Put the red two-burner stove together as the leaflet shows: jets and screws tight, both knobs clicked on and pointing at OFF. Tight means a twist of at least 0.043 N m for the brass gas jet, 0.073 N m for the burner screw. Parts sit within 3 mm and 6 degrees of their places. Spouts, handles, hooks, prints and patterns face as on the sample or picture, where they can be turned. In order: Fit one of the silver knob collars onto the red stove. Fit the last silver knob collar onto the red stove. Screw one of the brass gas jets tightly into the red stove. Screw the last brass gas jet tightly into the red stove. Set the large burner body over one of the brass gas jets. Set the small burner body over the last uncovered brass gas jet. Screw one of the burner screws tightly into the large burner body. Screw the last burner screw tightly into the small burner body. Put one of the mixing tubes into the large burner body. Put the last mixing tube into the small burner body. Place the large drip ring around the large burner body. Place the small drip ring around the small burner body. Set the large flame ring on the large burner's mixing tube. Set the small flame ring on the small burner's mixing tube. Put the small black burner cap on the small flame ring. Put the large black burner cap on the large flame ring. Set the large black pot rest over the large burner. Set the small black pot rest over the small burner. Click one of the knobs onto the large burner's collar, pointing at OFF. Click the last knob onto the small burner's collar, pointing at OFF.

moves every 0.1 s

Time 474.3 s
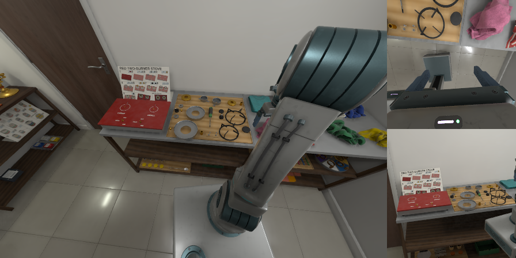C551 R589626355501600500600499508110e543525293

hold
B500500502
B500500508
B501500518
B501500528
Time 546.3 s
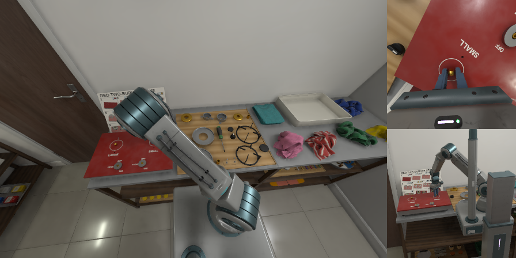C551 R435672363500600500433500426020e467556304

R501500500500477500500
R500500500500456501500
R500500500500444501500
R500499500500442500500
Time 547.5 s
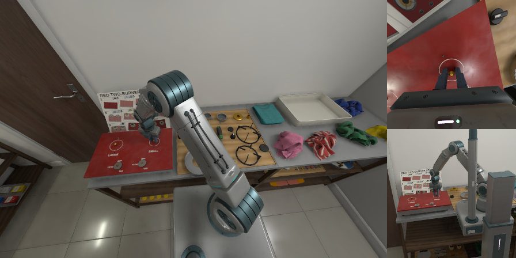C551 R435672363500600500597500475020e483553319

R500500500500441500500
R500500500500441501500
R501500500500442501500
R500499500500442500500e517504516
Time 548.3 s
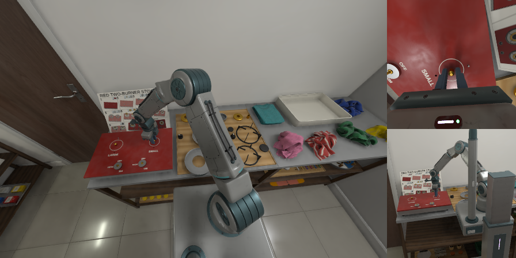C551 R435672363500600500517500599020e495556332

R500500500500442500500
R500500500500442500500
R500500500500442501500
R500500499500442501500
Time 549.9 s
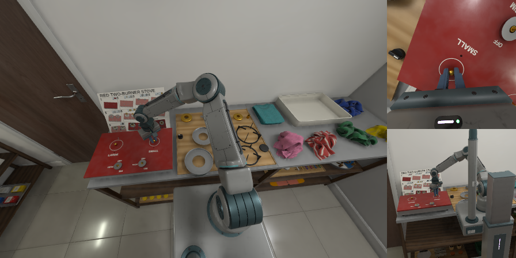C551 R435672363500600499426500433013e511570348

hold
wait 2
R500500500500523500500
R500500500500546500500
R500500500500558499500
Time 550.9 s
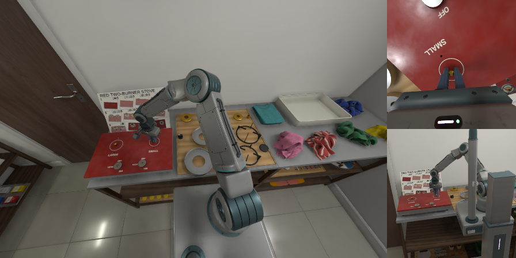C551 R435672363500600500412500547013e504562341

R500500500500558499500
R500500500500558499500
R500500500499559499500
R500500500499559499500
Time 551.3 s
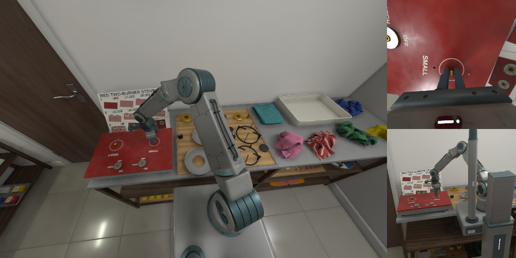C551 R436672363500600500475500597013e498558335

R500500500499558499500
R500500500500558499500
R500500500499558499500
R500500500499558499500
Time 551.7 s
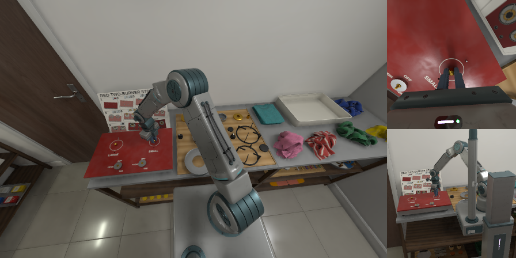C551 R436672363500600499554501584013e492555329

R500500500499558499500
R500500500500559499500
R500500500500559499500e487498487
R500500500500558499500
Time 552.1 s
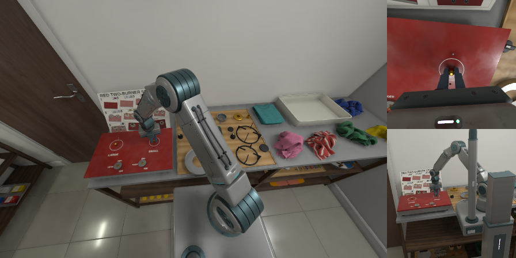C551 R436672363500600499599500517013e486553323

R500500500500558499500
R500500500500558499500
R500500500500558499500
R500500500499558499500
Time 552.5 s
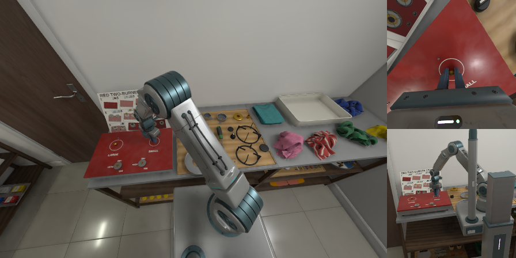C551 R435672363499600499585500448013e481553317

R500500500499558499500
R500500500500558499500
R500500500500558499500
R500500500500558499500
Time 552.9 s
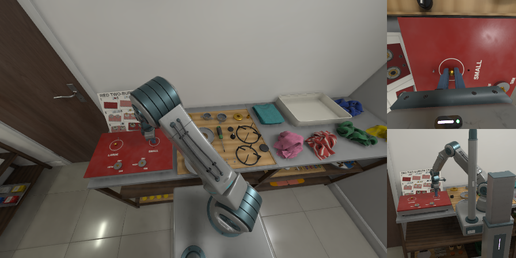C551 R435672363499600500510500400013e474553311

R501500500499558499500
R501500500499558499500
R501500500499555499500
R500500500500536499500
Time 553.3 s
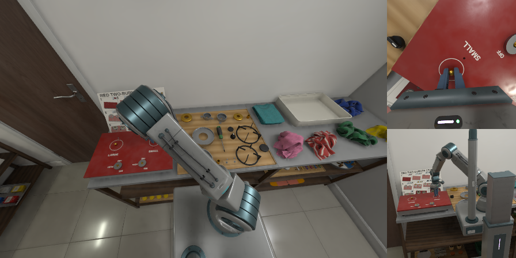C551 R435672363499600500443499418013e468555305

hold
hold
hold
R500500500500500500510
R500500500500500500507
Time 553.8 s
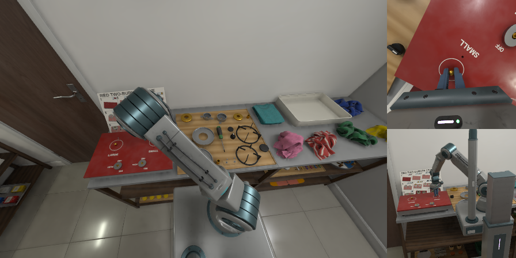C551 R435672363500600500433500426016e467556304

hold
hold
R501500500500489500500
R501500500500468500500
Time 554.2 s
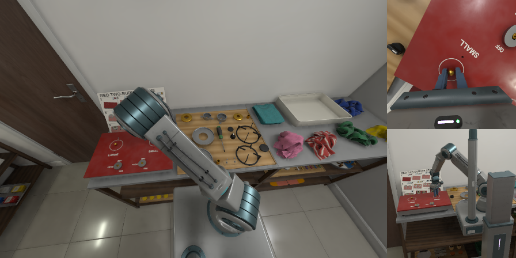C551 R435672363500600500437500423020e468556304

R501500501500453500500
R500500500500447500500
R500500500500446501500
R500499500500446501500e517495516
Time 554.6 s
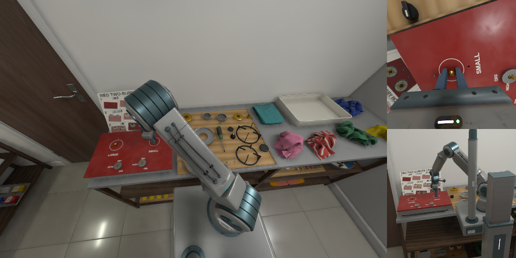C551 R435672363500600500502500400020e473554309

R500499500501447501500
R500499500501447500500
R500500499500447500500
R500500500500447500500
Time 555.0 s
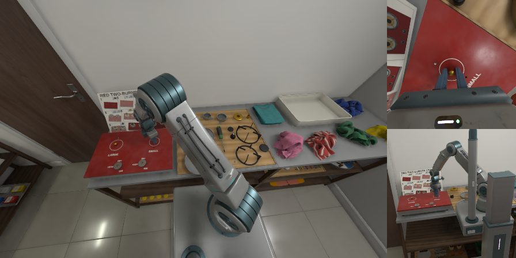C551 R435672363500600500570500429020e478553315

R500500500500447500500
R500500500500446500500
R500500500500446501500
R501500500500447501500
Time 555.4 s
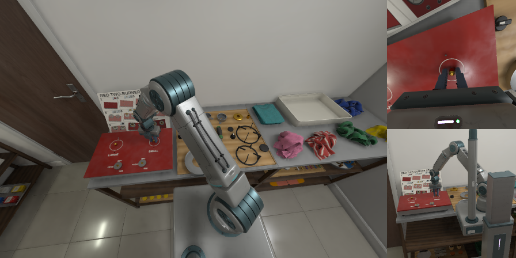C551 R435672363500600500600500497020e484553320

R501500500500447500500
R500500500500446500500
R500500500500446500500
R501499500501447501500
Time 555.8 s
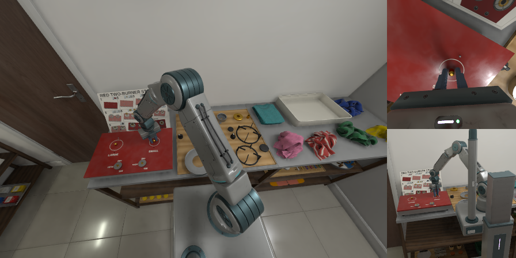C551 R435672363500600500575500566020e489554326

R500500499501447501500
R500500500500447500500
R500500500500458500500
R500500500500478500500
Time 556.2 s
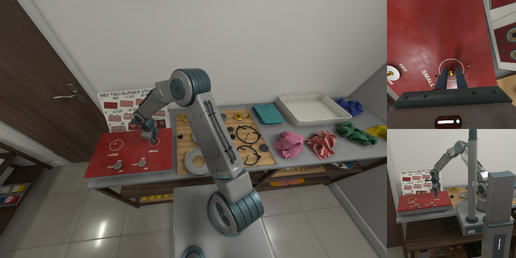C551 R435672363499600500520500598020e495556331

hold
R500500500
R500500500500500500480
hold
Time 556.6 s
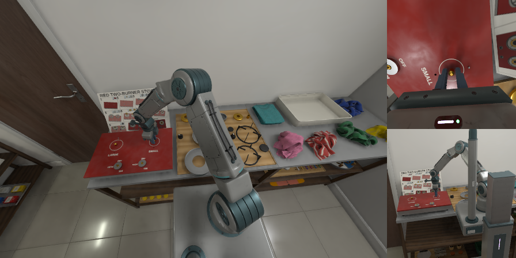C551 R435672363499600500508500600014e495556331

R500500500
hold
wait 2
R500500500500521500500e497498497
R500500500500543500500
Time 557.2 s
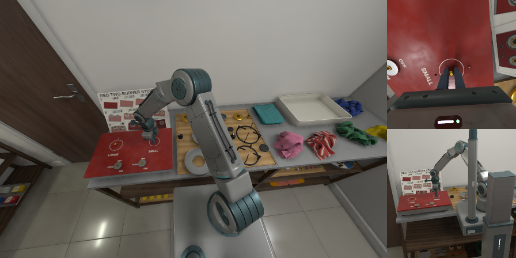C551 R435672363499600500518500598013e494556331

R500500500500553500500
R500500500499553500500
R500500500499553500500
R500500500499554500500
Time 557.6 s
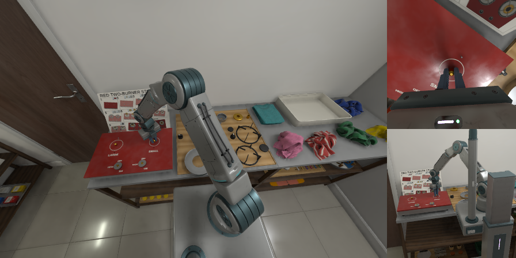C551 R435672363499600500580500560013e489554325

R500500500500554500500
R500500500500554500500
R500500500499553500500
R500500500499551500500
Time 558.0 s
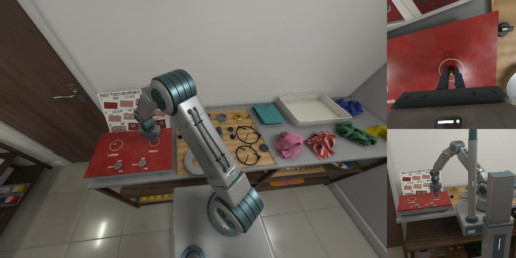C551 R435672363499600500599501488013e483553320

R500500500500540500500
R500500500500527500500
R500500500500519500500
R500500500500517500500
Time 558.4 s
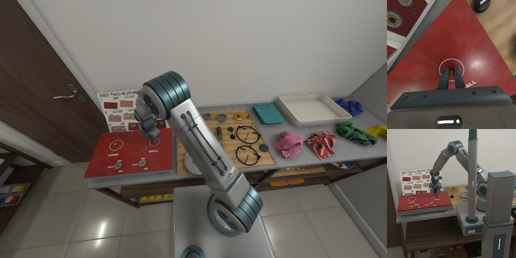C551 R435672363499600500584501446013e480553316

R500500500500517500500
R500500500500520500500
R500500500499532500500
R500500500499544500500
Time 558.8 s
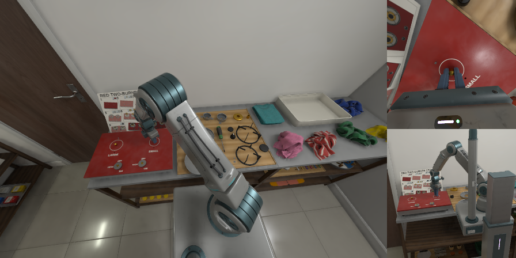C551 R435672363499600500562501422013e477553314

R500500500500551500500
R500500500500553499500
R500500500499554499500e488504489
R500500500499554500500
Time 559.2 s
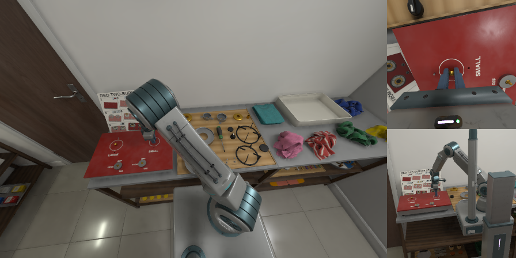C551 R436672363500600500493500400013e472554309

R500500501500554500500
R500500501500550500500
R500500501500532500500
R500500501500513500500
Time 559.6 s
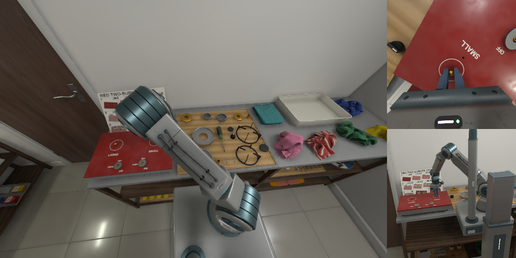C551 R436672363499600500436500423013e468555304

hold
hold
R500500501500499500510
R500500501500499500507
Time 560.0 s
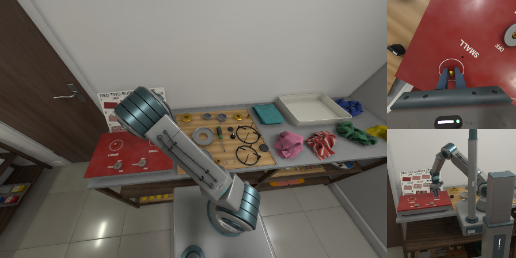C551 R435672363499600500432500426023e468556304

R500500500500496500500
R500500500500477500500
R500500500500457500500
R501500500501446500500
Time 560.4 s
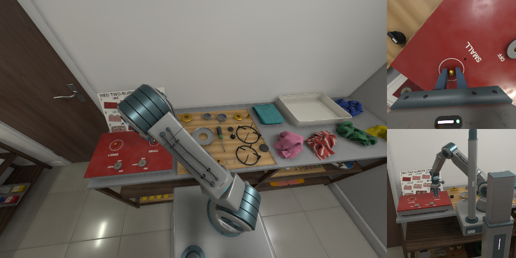C551 R435672363500600500457500410020e470555306

R501499500501444500500
R500499499500443500500
R500500500500443500500
R500500500500444500500
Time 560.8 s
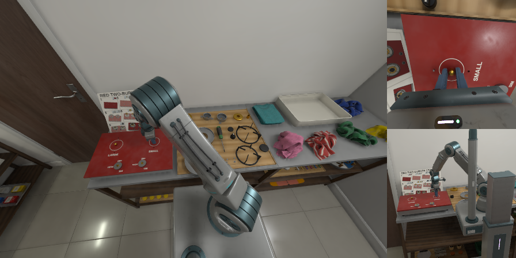C551 R435672363500600500535500406020e475553312

R500499500500444500500
R500499500500444500500
R500500500500444501500
R500500500500444501500
